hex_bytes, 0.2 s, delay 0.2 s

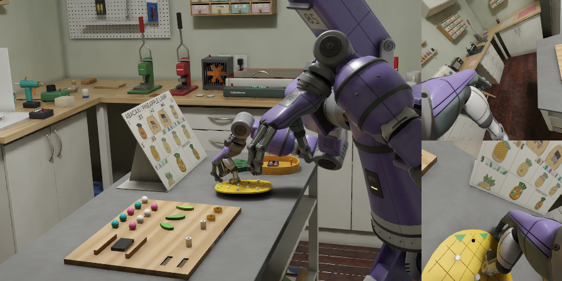R 25 691 2001, 14 99 -10, -72 17 67, 21, tips 16 22 107, 17 70 108, 6 45 63, -11 43 56. L 117 349 1125, 0 100 0, 93 0 37, 96, tips 15 12 123, 21 -106 124, 4 -106 125, -13 -107 122. Base. Camera 1569, -1 26 97, 100 4 0

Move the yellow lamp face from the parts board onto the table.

8028068377EF7EF7F7F01800800800800800800800800800800800800800800800800800800000800800800800800800800800800800800800800800800
